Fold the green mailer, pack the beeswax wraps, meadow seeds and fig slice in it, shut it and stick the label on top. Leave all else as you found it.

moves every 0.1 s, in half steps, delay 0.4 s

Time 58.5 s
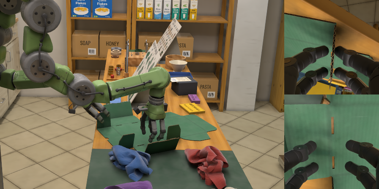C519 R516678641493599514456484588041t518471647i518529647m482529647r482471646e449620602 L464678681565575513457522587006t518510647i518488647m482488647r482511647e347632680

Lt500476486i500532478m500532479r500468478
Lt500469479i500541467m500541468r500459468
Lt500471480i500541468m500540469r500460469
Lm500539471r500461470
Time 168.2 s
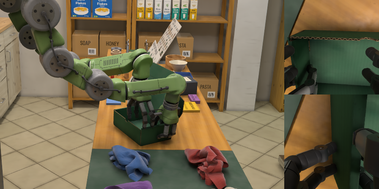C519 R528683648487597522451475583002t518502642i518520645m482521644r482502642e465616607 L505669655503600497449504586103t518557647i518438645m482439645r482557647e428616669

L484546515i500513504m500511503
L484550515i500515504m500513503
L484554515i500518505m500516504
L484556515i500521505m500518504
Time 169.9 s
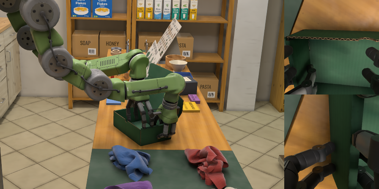C519 R527683648487597522451474583008t518498644i518522645m482523645r482498644e464616607 L504670656507599491450511586105t518557647i518437646m482438646r482557647e424619672

Rt500488502i500500501m500500501r500487502 Li500537501m500532502
Rt500497502i500498501m500498501r500495502 Li500538501m500532502
Ri500496501m500497501 Lm500533502
Ri500496500m500496500 Li500539501
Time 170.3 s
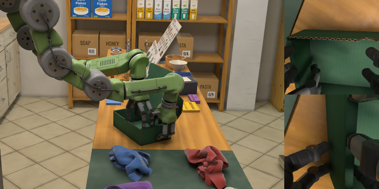C519 R526683649487597522451474583028t519483645i518528646m482528646r482485645e464617607 L504670656507599491449511585103t518557647i518438646m482439646r482557647e424619672

R505502506i500496500m500496500 Li500539500m500533501
R506504508i500496500m500495500 Li500539500m500533501
R506504508i500496500m500496500 Li500540500
Li500540499m500533501
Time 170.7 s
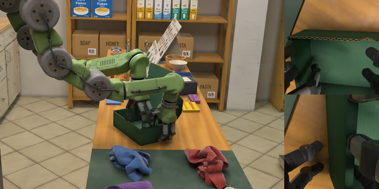C519 R526683649487597523451474583029t519480647i518525647m482526647r482479647e464617607 L504670656507599491449511585102t518557647i518439646m482440646r482557647e424619672

Lm500533501
Li500540499m500534501
R503502503 L501502504500500500500i500534499
Rm500498500 Li500531499m500526500
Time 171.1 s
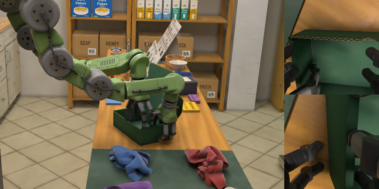C519 R527683650487597523451474583024t519480647i518521647m482521647r482480647e465616608 L504670656507599491449511585101t518557647i518440646m482441646r482557647e424619672

Ri500492498 L501506504i500519499m500517499
Ri500491498m500496499 Li500491502m500507500
Ri500490498m500496499 Li500472502m500503501
Ri500489497 Li500470500m500499501
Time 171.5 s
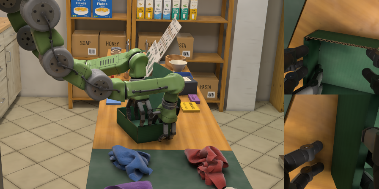C519 R527683651486596522451474583030t519480647i518526648m482522647r482480647e464617608 L505669657510599487450517585071t518558647i518471647m482462648r482557647e423620673

Ri500489497m500496499 Li500475498m500497500
Li500479497m500498500
Ri500501500m500501500 Li500493499m500487499
Ri500504501 Lm500486499
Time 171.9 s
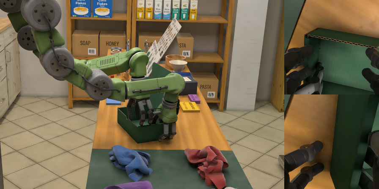C519 R527683651487597522451474583025t519480647i518522647m482520647r482480647e464617608 L505669657509599489450514585083t518557647i518458648m482455649r482557647e424620672

Li500501500m500490498
Ri500503501
Li500501500m500498499
hold
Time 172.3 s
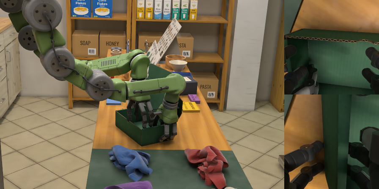C519 R528683650486597522451474583019t519480647i518516645m482518646r482480647e464617607 L505671657507599491449512585100t518557647i518441646m482451648r482557647e424619672

Lm500499500
hold
Rt500496500i500505500m500505500r500496500 L496494501t500505500i500496500m500495500r500504500
Rt500491500i500510500m500510500r500491500 L494484502t500507500i500494500m500493500r500506500
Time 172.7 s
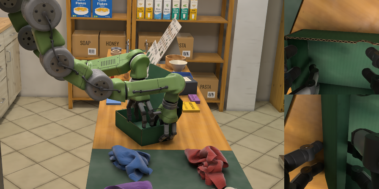C519 R527683650487597522451474583023t519480647i518519646m482519646r482480647e464617607 L505671657507599491449512585099t518557647i518442646m482444647r482557647e424619672

L493476503
L494474505
R497488500 L489466512503500503500
R497460497 L478442530512498508500
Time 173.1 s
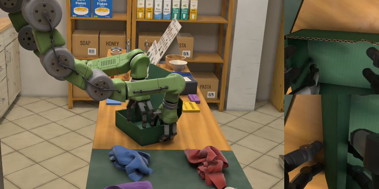C519 R527683650486597522451474583027t519478647i518522646m482522646r482478647e464617607 L505670657507599491449512585104t518560647i518440647m482441647r482559647e424619672

R498436494 L468426549519494513500
R498428494499502498500 L461432566518484509500
R496426495 L456444579515474503500
R495426497497500500500 L453456588516468500500
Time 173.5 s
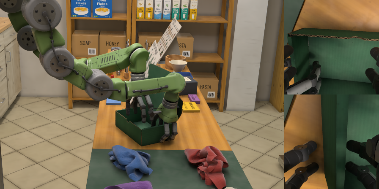C519 R527682650487597522451474583041t519471647i518529646m482529646r482471647e464616607 L503663659506600492449510586112t518564647i518436647m482436647r482563647e424619672

R492430484493500498500 L452460590514466499500
R487438456488500494500 L451462592514466499500
R482446430482498491500 L452462590514466499500
R480450418480498491500 L452462590513466497500
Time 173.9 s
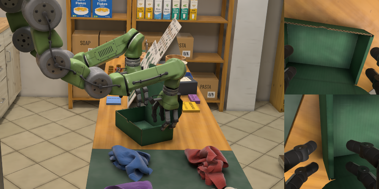C519 R527665649488597522451475584041t519471647i518529646m482529646r482471647e463613607 L494649676503600506435497576112t518564647i518436646m482436647r482563647e421616675

R481450417480500491500 L452462590513466497500
R481452417480500491500 L452464590515464496500
R484460430481498492500 L454464592515464496500
R490478462 L454462592513466497500
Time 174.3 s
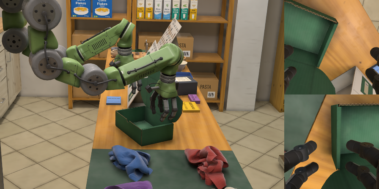C519 R525653636494599512450487585042t519471647i518529646m482529646r482471647e458610603 L485641695503599515419493558112t518564647i518436646m482436647r482563647e413611680

R496494488494500499500 L454462592514466499500
L455464591514464499500
L455462591515464496500
L454462589515466496500
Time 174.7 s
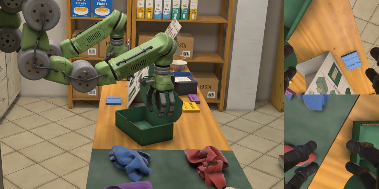C519 R522645623500600501449499586042t519471647i518529646m482529646r482471647e453607600 L477634712502597524408492538112t518564647i518436646m482436647r482563647e408608683

L453462588515466496500
L453462588513466497500
R497498500 L454460589513466497500
L454460589515466496500
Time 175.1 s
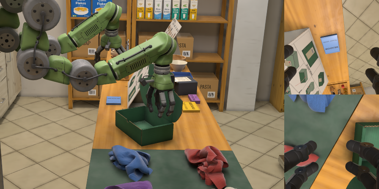C519 R522645623500600500449500586042t519471647i518529646m482529646r482471647e452606600 L468627731497595532401493513112t518564647i518436646m482436647r482563647e405604687

L455464588515466496500
L455462588515466496500
L461468576513472497500
L477480542507484499500
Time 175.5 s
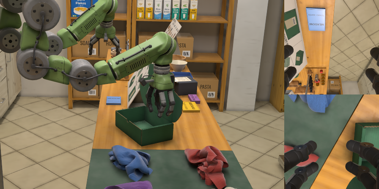C519 R522645622500600500449500586042t519471647i518529646m482529646r482471647e452606600 L457618752490591540401496485112t518564647i518436646m482436647r482563647e406600695

hold
Re497486500 Le480462485
L497498497502500499500
L497498497
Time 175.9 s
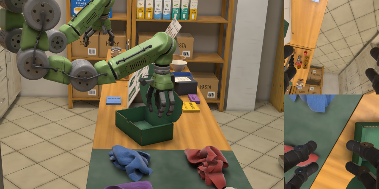C519 R522645623500600500449500586042t519471647i518529646m482529646r482471647e452606600 L450612767484588544406500467112t518564647i518436646m482436647r482563647e408599701

hold
hold
hold
R496498495
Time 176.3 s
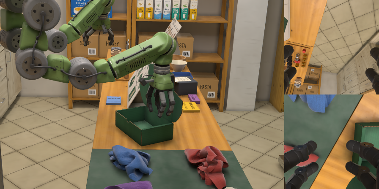C519 R522645623500600500449500586042t519471647i518529646m482529646r482471647e451604600 L450611767484588544406500466112t518564647i518436646m482436647r482563647e408598701

R495496494 L499500496
R495496494
hold
hold
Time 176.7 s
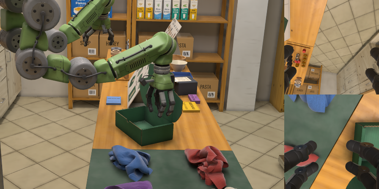C519 R522645622500600500449500586042t519471647i518529646m482529646r482471647e451604600 L450612767484588544406500466112t518564647i518436646m482436647r482563647e408598701

hold
R497498500 L499496498
R497488500e501490502 L499488498e501488502
R497474500e501476502 L496474498e501476502
R499466498e503468500 L496466498e501470502
R499474498e503474500 L496474498e501474502
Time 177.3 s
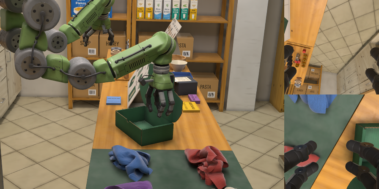C519 R522645622500600500449500586042t519471647i518529646m482529646r482471647e451604599 L450612767484588544406500466112t518564647i518436646m482436647r482563647e408598701

L499488498
hold
hold
R497498500
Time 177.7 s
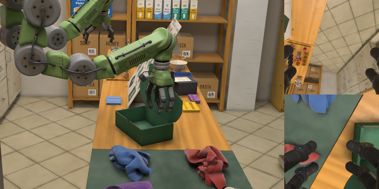C519 R522640622500600500449500586042t519471647i518529646m482529646r482471647e451599599 L450607767484588544406500466112t518564647i518436646m482436647r482563647e408593701

hold
L496498498 B500500499
B500502493
R499498498 B501506484
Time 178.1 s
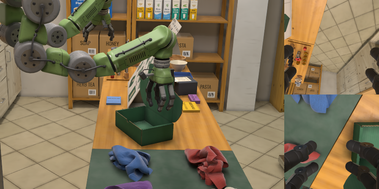C519 R522639622500600500449500586042t519471647i518529646m482529646r482471647e451598599 L451606767484588544406500466112t518564647i518436646m482436647r482563647e408593701

B502511474
B503514464
B504518455
B505521446
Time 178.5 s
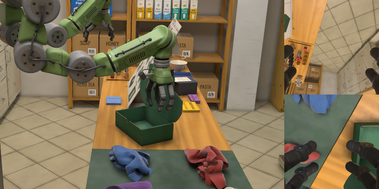C519 R521639620500600500450500587042t519471647i518529646m482529646r482471647e450598599 L452606766485588544406500467112t518564647i518436646m482436647r482563647e409593701

B505524438
B506526432
B507528427
B507530421
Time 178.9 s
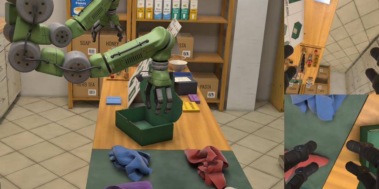C519 R518639611500600500460500592042t519471647i518529646m482529646r482471647e445598598 L466606764490588546402500478112t518564647i518436646m482436647r482563647e417593704

B507531418
B508532417
B508532416
B508532416
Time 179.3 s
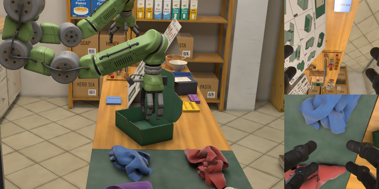C519 R512639597500600500476500597042t519471647i518529646m482529646r482471647e438598597 L486606756498588547400500495112t518564647i518436646m482436647r482563647e427593706

B508531418
B507530422
B506528427
B506526432
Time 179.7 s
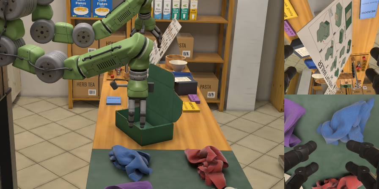C519 R499639580500600500501500600042t519471647i518529646m482529646r482471647e427598597 L512606741509588546402500519112t518564647i518436646m482436647r482563647e442593706

B506524439
B505521447
B503517455
B503513464
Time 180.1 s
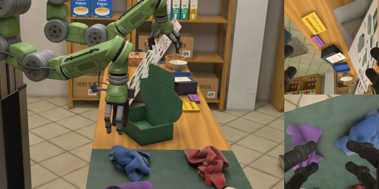C519 R483639567500600500523500597042t519471647i518529646m482529646r482471647e416598600 L533606721519588543409500541112t518564647i518436646m482436647r482563647e456593703

B502510474
B501506485
hold
hold
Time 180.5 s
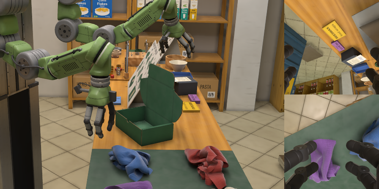C519 R470639560500600500539500592042t519471647i518529646m482529646r482471647e410598603 L544606704526588539417500555112t518564647i518436646m482436647r482563647e466593699

hold
hold
hold
hold
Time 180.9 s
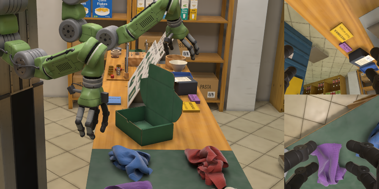C519 R466639559500600500543500590042t519471647i518529646m482529646r482471647e408598605 L547606698528588538419500559112t518564647i518436646m482436647r482563647e469593697

L515518534498486501500e516500510
L533536566496472501500e531500519
L543546581494464502500e539498525
L543546581494464502500e543498527
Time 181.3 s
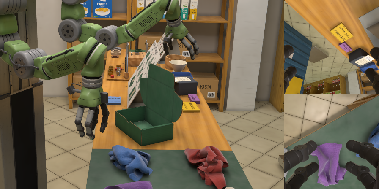C519 R466639558500600500543500590042t519471647i518529646m482529646r482471647e408598605 L547606698528588538419500559112t518564647i518436646m482436647r482563647e469593697

L540548581494466499500
L536552579494466499500
L529558574494468499500
L524566568497470500500
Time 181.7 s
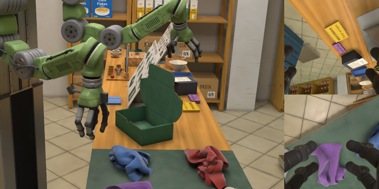C519 R466639558500600500543500590042t519471647i518529646m482529646r482471647e408598605 L553612708520590540411500545112t518564647i518436646m482436647r482563647e474592700

L516574561499474498500
L511580558497476497500
L509584555497476497500
L510584554497478497500
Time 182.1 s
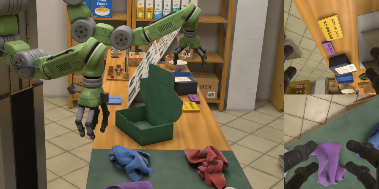C519 R466639559500600500543500590042t519471647i518529646m482529646r482471647e408599605 L561626726507592539402499519112t518564647i518436646m482436647r482563647e485595707

L510582554497478497500
L508576551496478498500
L502548532499486498500
L499518511
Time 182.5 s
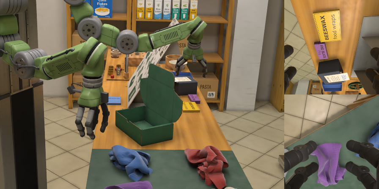C519 R466639559500600500543500590042t519471647i518529646m482529646r482471647e408599605 L564643738500592539400499501112t518564647i518436646m482436647r482563647e489601713

hold
L496496498
hold
hold
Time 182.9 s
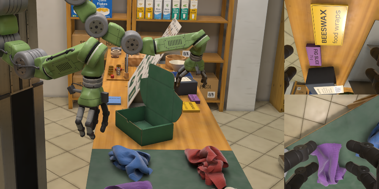C519 R466639559500600500543500590042t519471647i518529646m482529646r482471647e408599605 L566656746495593537401499489112t518564647i518436646m482436647r482563647e492601716

hold
L497496500
L497496500
hold
